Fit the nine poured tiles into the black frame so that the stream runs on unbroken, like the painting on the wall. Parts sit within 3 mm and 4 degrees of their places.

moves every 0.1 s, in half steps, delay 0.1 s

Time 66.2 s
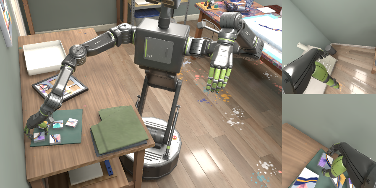C540 R383756466501600500405501470057t515511624i524583625m506583625r490540566l479539560e425683545 L576641448500600500529500596096t515512623i521394624m504394625r487393622l472396602e633638507

R502504502
hold
hold
hold
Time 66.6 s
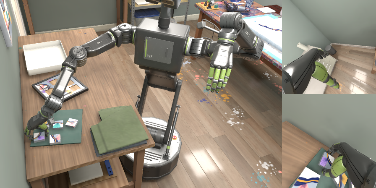C540 R383758466501600500405501470057t515511624i524583625m506583625r490540566l479539560e426684545 L576641448500600500529500596096t515512623i521394624m504394625r487393622l472396602e633638507

Rt500504500i500498500m500498500
Rt501517498i499492499m500492498r500500498l500500498
Rt500505500i500498500m500498500r499500500l501500500
Rt501516498i499492499m500492499r500500499l500500498
Rt502525495i499486498m500487497r500500497l500500497
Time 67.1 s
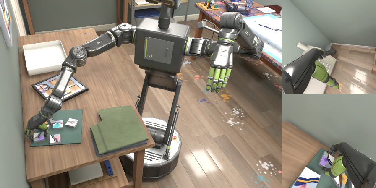C540 R383758466501600500405501470050t515516624i524580625m506580625r490540565l479539559e426684545 L576641448500600500529500596096t515512623i521394624m504394625r487393622l472396602e633638507

Rt502523495i499487498m500488497l501500497
R502490502t501521496r500500497l501501498
R502482502t501516497i499491499m500491498r500500497l501501498
R501470506500504500500t500513498i499493499m500493499l500500498
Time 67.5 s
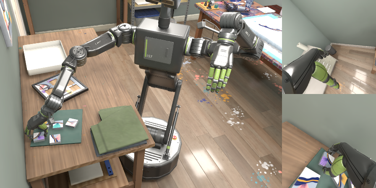C540 R383757466501600500405501470047t515517624i524579625m506579625r490540561l479540555e426684545 L576641448500600500529500596096t515512623i521394624m504394625r487393622l472396602e633638507

R500458514500508500500t500510499i500494500m500495500r500500497l500500498
R498456528500516500500t500508499i500496500m500496500l500500498
R495466546500528500500t500506499r500501498l500501498
R493480562502540500500m500496499
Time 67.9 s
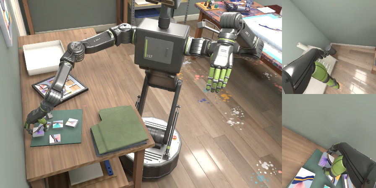C540 R382750470501600500402501479048t515516624i524579625m506579626r490540558l479540553e423679548 L577641448500600500529500596096t515512623i521394624m504394625r487393622l472396602e633638507

R493488574502548500500t501505500i500497500m500497499r499502500l500501500e483482522
R492492582500554500500t501507500m500496499e482482528
R491496590500558500500t501509499i499496499
R491498592502560498500t501510499r500501499
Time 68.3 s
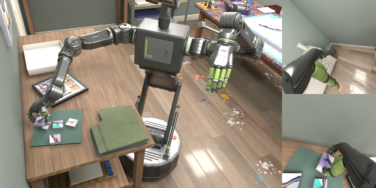C540 R381748486500600499401500516049t515515625i524579626m506579625r490542558l478541552e418675554 L576641448500600500529500596096t515512623i521394624m504394625r487393622l472396602e633638507

R493500594502560498500t500509499l500500499
R493498594500560500500i500496500
R491496594500560500500
R491496594502562498500
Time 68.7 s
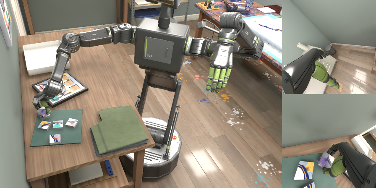C540 R379748506500600499417500556049t515516624i524579625m506579625r490543557l478541552e414674562 L576641448500600500529500596096t515512623i521394624m504394625r487393622l472396602e633638507

R491498594502562498500
R491498592500560498500
R493498594500562500500t501508499
R493498594502560500500
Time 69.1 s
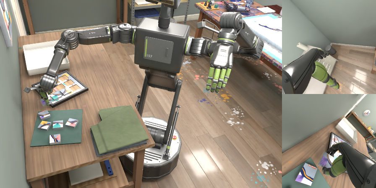C540 R377747525500600500451500587049t515516624i524579625m507579625r490543557l478541551e410675571 L576641448500600500529500596096t515512623i521394624m504394625r487393622l472396602e633638507

R493498592502560500500
R491496594500562500500
R491496592500560500500
R493496592500560498500
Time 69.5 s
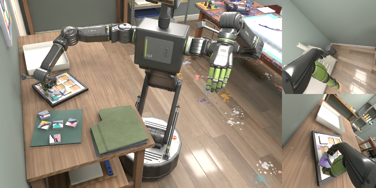C540 R375747545499600500495500600049t515516624i524579625m507579625r490543557l478541551e407676583 L576641448500600500529500596096t515512623i521394624m504394625r487393622l472396602e633638507

R493496592500560500500
R491496590500558500500
R491498588500556500500
R495500578500552500500
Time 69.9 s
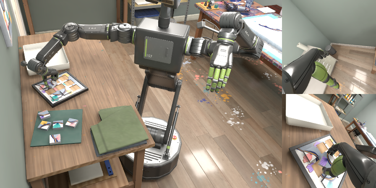C540 R373747565500600500538500592049t515516624i524579625m507579625r490543557l478541551e406676596 L576641448500600500529500596096t515512623i521394624m504394625r487393622l472396602e633638507

R496502572500546500500
R495508560500538500500
R497514548500532500500
R499520534500524500500
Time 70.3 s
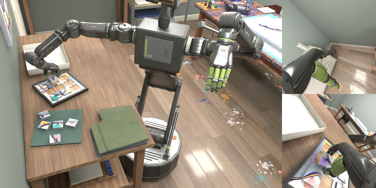C540 R372749579500600501566500575049t515516624i524579625m507579625r490543557l478541551e407676605 L576641448500600500529500596096t515512623i521394624m504394625r487393622l472396602e633638506

R499522520500512500500
R501518508
hold
hold
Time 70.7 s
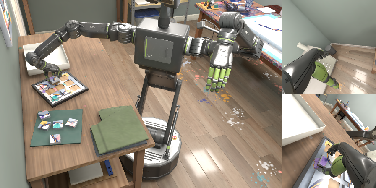C540 R371754583500600501572500569049t515516624i524579625m507579625r490543557l478541551e407677606 L576641448500600500529500596096t515512623i521394624m504394625r487393622l472396602e633638506

hold
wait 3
R504496501
hold
hold
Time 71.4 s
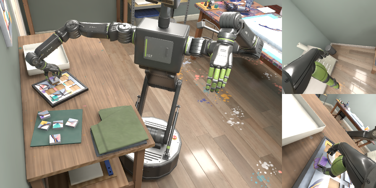C540 R371753583500600501572500570049t515516624i524579625m507579625r490543557l478541551e407677606 L576641448500600500529500596096t515512623i521394624m504394625r487393622l472396602e633638506

hold
hold
R502498500
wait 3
R504504501506500501500
R504514499512498502500
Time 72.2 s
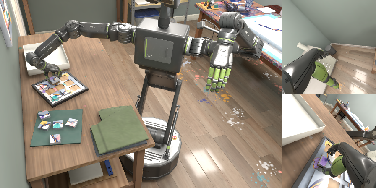C540 R372753582500600501572500570049t515516624i524579625m507579625r490543557l478541551e407677606 L576641448500600500529500596096t515512623i521394624m504394625r487393622l472396602e633638506

R504514499
R504506499
R502502498
R503500496
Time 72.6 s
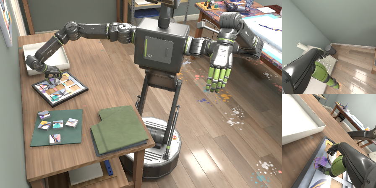C540 R372756582499600506571496570049t515516624i524579625m507579625r490543557l478541551e407678603 L576641448500600500529500596096t515512623i521394624m504394625r487393622l472396602e633638506

R502498498496500499500
R502498500492500501500
R501500504490500501500
R501500504
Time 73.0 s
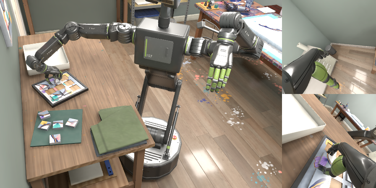C540 R372757582499600504571498570049t516516624i524579625m507579625r490543557l478541551e407678603 L576641448500600500529500596096t515512623i521394624m504394625r487393622l472396602e633638506

R501500504496500499500
hold
hold
R502498500
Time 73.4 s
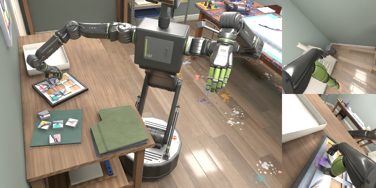C540 R372757582500600500571500570049t516516624i524579625m507579625r490543557l478541551e407678605 L576641448500600500529500596096t515512623i521394624m504394625r487393622l472396602e633638506

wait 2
Rt500504500i500498500m500498500
Rt500501500i500500501m500499500
R504500503t500498500i500502500m500502500
Rt500498500
Rm500502500
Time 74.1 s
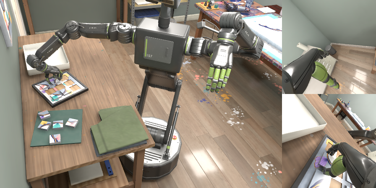C540 R372757582500600500571500570051t516514625i524579626m507580625r490543557l478541551e407678605 L576641448500600500529500596096t515512623i521394624m504394625r487393622l472396602e633638506

Ri500502500
hold
R502498502i500502500
Rm500502500
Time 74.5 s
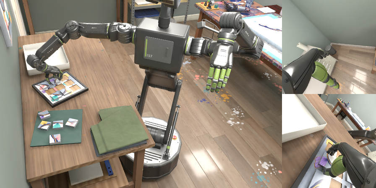C540 R372757582500600500571500570052t516514625i524581625m507581625r490543557l478541551e407678605 L576641448500600500529500596096t515512623i521394624m504394625r487393622l472396602e633638506

R502496502
R504494503t500498500
R504490503i500499500m500499500
R502484502t500499500
R502478502
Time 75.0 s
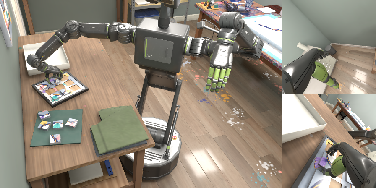C540 R372757582500600500571500570055t515513625i524582625m507582625r490543557l478541551e407677606 L576641448500600500529500596096t515512623i521394624m504394625r487393622l472396602e633638506

R502472500r500498503l500499503
R503464496500498500500r500498504
R507464481500488500500r500499503
R514472462500476500500r500498503l501498503
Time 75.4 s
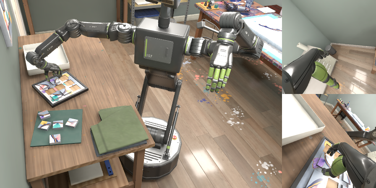C540 R372751582500600500571500571054t515512625i524581625m507581625r490541560l478540554e407676608 L576641448500600500529500596096t515512623i521394624m504394625r487393622l472396602e633638506

R518482442500462500500r500498503l501498503
R522490428502454500500r500499503l501499503
R524496419502448500500r500500502e495496449
R527498411500444500500l501500502e498492443
